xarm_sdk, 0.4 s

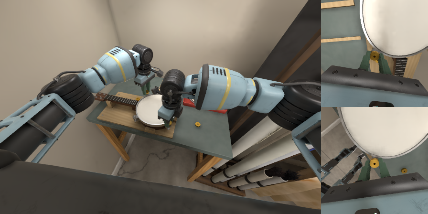R 448 12 80, 0 1 -100, 92 -40 -1, 24. L 640 158 80, -1 1 -100, -90 44 1, 24. Base. Camera 164 10 502, 65 9 -75, 14 -99 0
right.set_servo_cartesian([447.7, 12.4, 80.2, -179.6, -0.4, 66.3])
right.set_gripper_position(187)
left.set_servo_cartesian([640.1, 158.1, 79.9, 179.4, 0.3, -115.9])
left.set_gripper_position(188)
base.move(0.0, 0.0, 0.0)

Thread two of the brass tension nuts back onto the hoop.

right.set_servo_cartesian([447.5, 12.6, 72.5, -179.7, -0.3, 48.2])
right.set_gripper_position(119)
left.set_servo_cartesian([640.2, 158.2, 72.2, 179.3, 0.1, -130.3])
left.set_gripper_position(112)
